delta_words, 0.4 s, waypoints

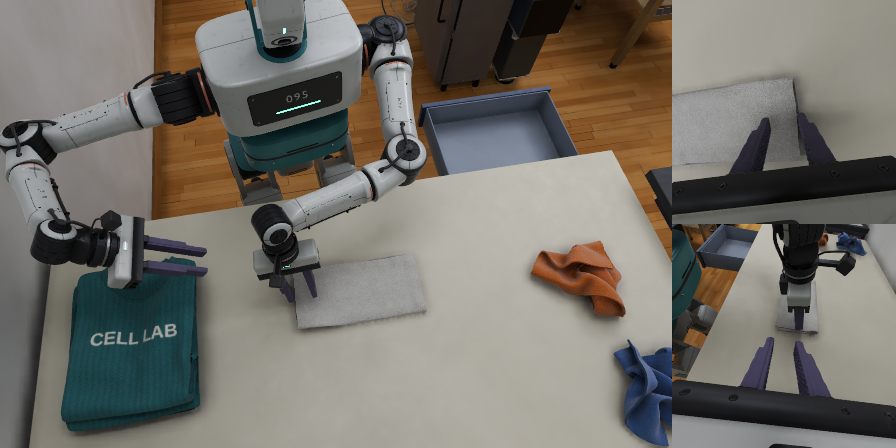R -292 878 370, 75 64 12, 16 0 -99, 32. L -96 1024 352, 14 97 -18, -98 11 -17, 44. Base. Camera 1871, -2 89 46, 100 2 0

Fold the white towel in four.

R right 0 L left 1 down 28 near 7 tipaway 0
